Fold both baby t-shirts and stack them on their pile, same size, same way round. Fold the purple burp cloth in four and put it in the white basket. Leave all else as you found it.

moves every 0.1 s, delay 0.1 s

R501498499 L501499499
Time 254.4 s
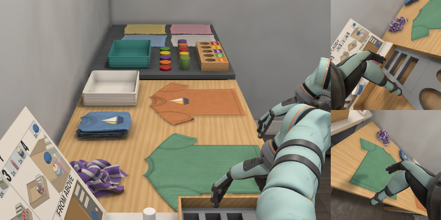C523 R574632510500600500404500529080t513490603i518589604m503590605e655546522 L535625425500600500596500471081t513510603i518411604m503410605e535591347

B500498501
B500493504
B501485508
B501477512
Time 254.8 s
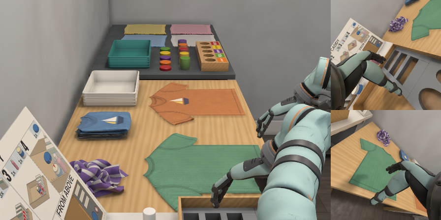C523 R573632511500600500404500528080t513490603i518589604m503590605e655546523 L535625425500600500596500472081t513510603i518411604m503410605e536591348

B502470515
B502463519
L501498501 B503457522
R502499501 B503451525
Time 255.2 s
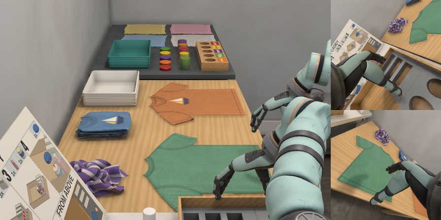C523 R571632521500600500403500523080t513490603i518589604m503590605e652546536 L537625434500600500597500477081t513510603i518411604m503410605e541591355

B504446528
B504441531
B504438532
B505434534
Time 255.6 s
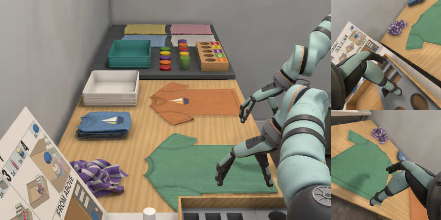C523 R566632538500600500401500515080t513490603i518589604m503590605e645546559 L540625448500600500599500486081t513510603i518411604m503410605e550591369

B505432535
B505430536
B505429537
B506430537
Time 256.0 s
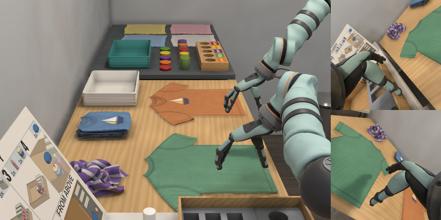C523 R557632558500600500400500504080t513490603i518589604m503590605e634546587 L541625466500600500600500496081t513510603i518411604m503410605e560591388

B506430536
B505432535
B504434534
B504438533
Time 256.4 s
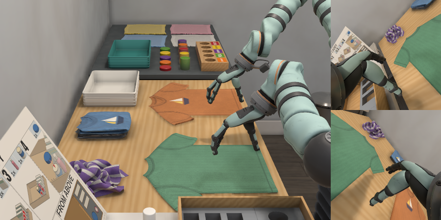C523 R546632577500600500400500493080t513490603i518589604m503590605e619546614 L540625484500600500600500508081t513510603i518411604m503410605e567591408

B505441531
B504445528
B503451525
B503457523
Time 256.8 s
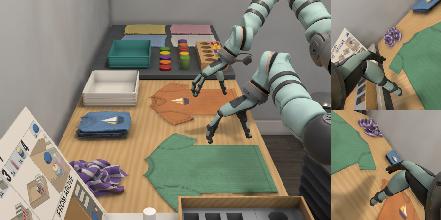C523 R535632592500600500401500484080t513490603i518589604m503590605e604546636 L538625498500600500599500517081t513510603i518411604m503410605e572591426

B503463520
B502470516
B501477511
B500484508
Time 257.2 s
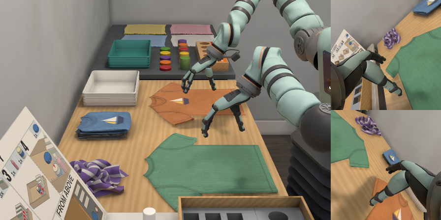C523 R528632600500600500402500478080t513490603i518589604m503590605e593546649 L536625507500600500598500522081t513510603i518411604m503410605e574591438

B500492504
hold
hold
hold
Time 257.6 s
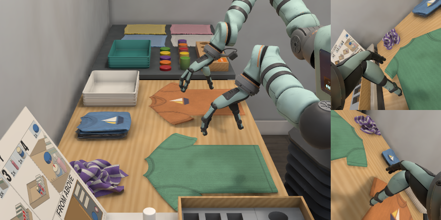C523 R527632602500600500403500477080t513490603i518589604m503590605e591546653 L536625508500600500597500523081t513510603i518411604m503410605e575591441

hold
hold
hold
hold
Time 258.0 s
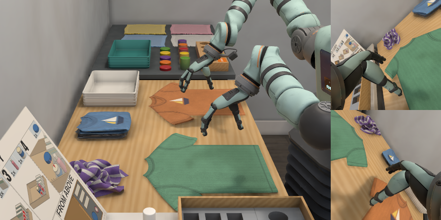C523 R526632602500600500403500477080t513490603i518589604m503590605e591546653 L536625508500600500597500523081t513510603i518411604m503410605e575591441

hold
hold
R500497501
R495496504499500502500e500511509
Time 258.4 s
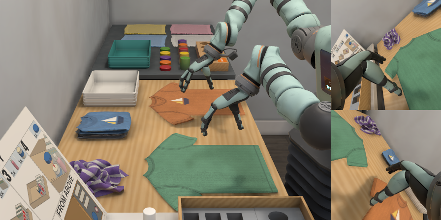C523 R526632601500600500403500477080t513490603i518589604m503590605e591546653 L536625508500600500597500523081t513510603i518411604m503410605e575591441

R489495506498500503500e501525519
R484496506497499503500e499536523
R481499501496497503500e494547524
R479504492496494502500e485559521
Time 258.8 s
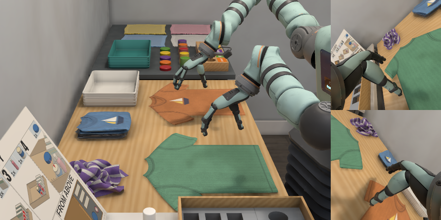C523 R520631603497600496403496476080t513490603i518589604m503590605e591555659 L536625508500600500597500523081t513510603i518411604m503410605e575591441

R480509479497489500500e475566513
R482512462497482499500e464564499
R486512445498477498500e455559485
R492509432500472499500e449552472
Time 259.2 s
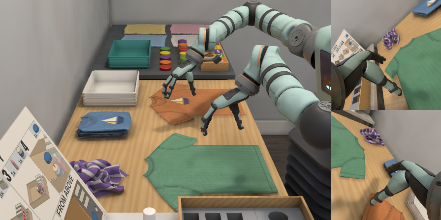C523 R511636592499600490410495456080t513490603i518589604m503590605e581580664 L536625508500600500597500523081t513510603i518411604m503410605e575591441

R499504425502469500500e448540461
R506501426504469502500e451528455
R510496435505471503500e460516456
R511495449504476503500e470509462
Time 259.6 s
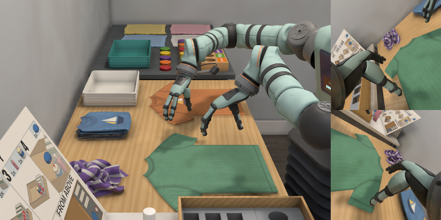C523 R511638560503600496439498421080t513490603i518589604m503590605e559598649 L536625508500600500597500523081t513510603i518411604m503410605e575591441

R510495465503484503500e480504473
R507497482501492502500
hold
hold
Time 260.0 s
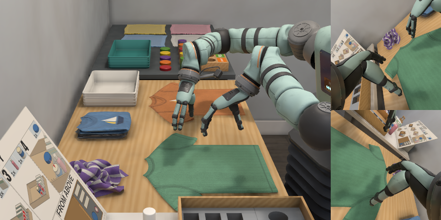C523 R514637547500600500457500410080t513490603i518589604m503590605e550600637 L536625508500600500597500523081t513510603i518411604m503410605e575591441

hold
R501498500500500500500
R501499495500499500500t500504501i500496501m500496500 L504501499500503500500t500496501i500504501m500504500
R501501483500497500500t500510501i500490501m500490500 L510505496500509500500t500490501i500510501m500510500
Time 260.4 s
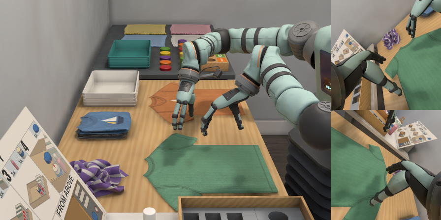C523 R514637548500600500457500410080t513490603i518589604m503590605e550600637 L536625508500600500597500523081t513510603i518411604m503411605e575591441

R501502473500495500500t500511501i500488501m500488500 L514509494500514500500t500489501i500512501m500512500
R501503469500494500500t500513500i500488500m500488500 L516510493500517500500t500487500i500512500m500512500
R501503469500494500500t500511500i500489500m500488500 L517510494500517500500t500489500i500511500m500512500
R501503470500494501500t500511500i500489500m500488500 L517510494500517500500t500489500i500511500m500512500
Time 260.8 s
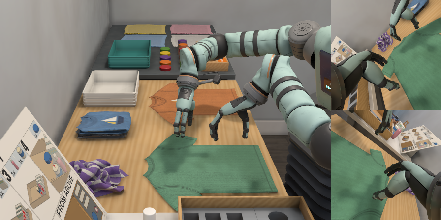C523 R513639536501600500464500407059t513503605i518574606m503576605e546603628 L541629506500600499600500501059t513497605i518426606m503424605e579599435

R501503470500495501500t500507500i500493500 L516511495500517500500t500493500i500507500
R501503470500495501500t500509500m500498500 L516510495501516500500t500491500m500502500
R501503470499494500500t500499500m500499500 L516510494500516500500t500501500m500501500
R501503471499494500500t500503500i500497500m500496500 L516510494500517500500t500497500i500504500m500504500e524520488
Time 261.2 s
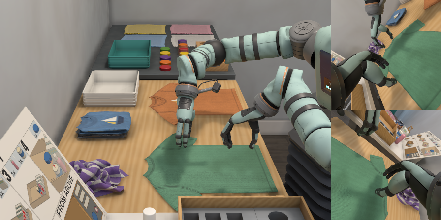C523 R513641523500600500472500404040t513514605i518566606m503567605e541605616 L548635503500600500597500476040t513486605i518434606m504433605e588608428

R500503471500494501500t500508499i500493499m500496499 L516511495500517500500t500492499i500507499m500504499
R500503471500495501500t500501500i500498500m500499500 L516511495500517500500t500499500i500502500m500501500
R501503471500495500500t500505499i500496499m500498499 L516510495500517500500t500497500i500503500m500501500
R501503471499494500500t500499500i500501500m500499500 L516510495500517500500t500501500i500499500
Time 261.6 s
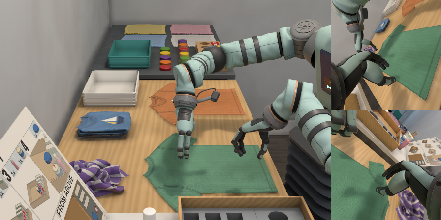C523 R513643510500600501481501402033t513517604i518562605m504564605e539607603 L555640501500600500588500452034t513483604i518438605m504436605e598615423

R501503471499494500500 L516511495500517500500i500499500
R501502471500495501500 L516510495500516500500
R501505474500495501500 L514510496500515500500
R501509479499496501500 L510513498500514499500
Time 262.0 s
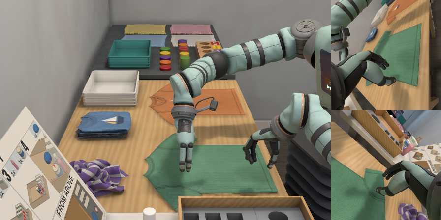C523 R513645497500600501490501401033t513517604i518562605m504563605e539607589 L561645498499600500573501432034t513484604i518438605m504437605e608618418

R501513483499497500500 L506514499500512499500
R500514485500497500500 L505514500500512500500e509512501
R500514485500497501500 L505515500500512500500
R501514485499498501500 L505515500500511500500
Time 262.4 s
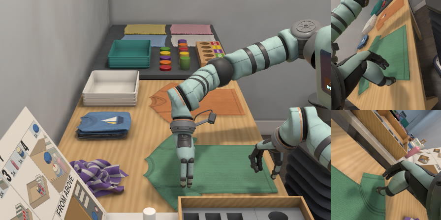C523 R512652488501600501495501400033t513517604i518562605m504563605e541610579 L564652497500600501558500419034t513484604i518438605m504437605e614622417

R501513485499498500500 L505514500500511500500
R501514485500497500500 L505514500499511500500
R501511488500498501500 L504511500500509500500
R501505494500499501500 L502505501500505500500
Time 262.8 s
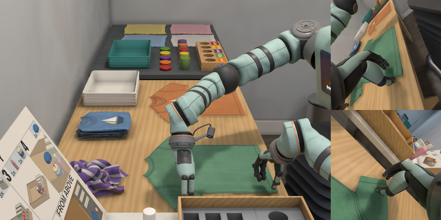C523 R512659481501600500499500400033t513517604i518562605m504563605e545612569 L566659497500600500544500410034t513484604i518438605m504437605e617625417

L501500502
hold
hold
hold
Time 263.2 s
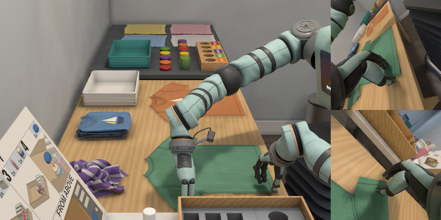C523 R512660480500600500500500400033t513517604i518562605m504563605e546612567 L566660497500600500541500409034t513484604i518438605m504437605e617626418

hold
R502497502 L501498501
R503496503 L502497501
hold
hold
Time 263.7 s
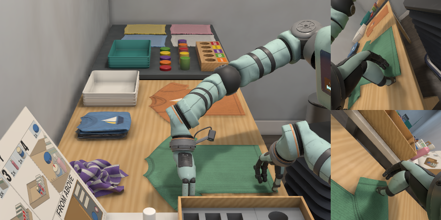C523 R513659480500600500499500400033t513517604i518562605m504563605e546612567 L566659497500600500542500409034t513484604i518438605m504437605e617626417

hold
R501500502500498500500 L500501502
R502502503499495500500 L500503502
R502503504499495500500 L501503502
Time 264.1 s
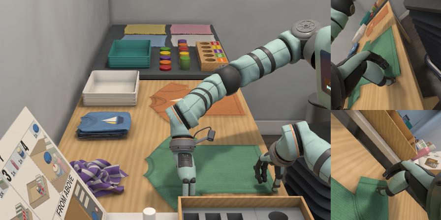C523 R513660481500600500502500400033t513517604i518562605m504563605e546612567 L566660497500600500542500409034t513484604i518438605m504437605e617626418

R502503504500495500500 L501503502
R502503504500495500500 L501504502
R502503504500495500500 L501503502
L501501502
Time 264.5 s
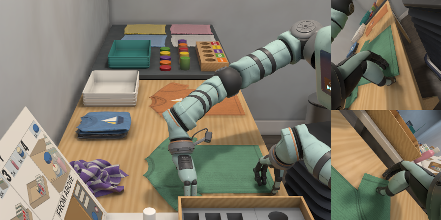C523 R513662482500600500510500400033t513517604i518562605m504563605e546614567 L566662498500600500542500409034t513484604i518438605m504437605e618627418

R501499502500499500500
hold
hold
R501500502 L500500501
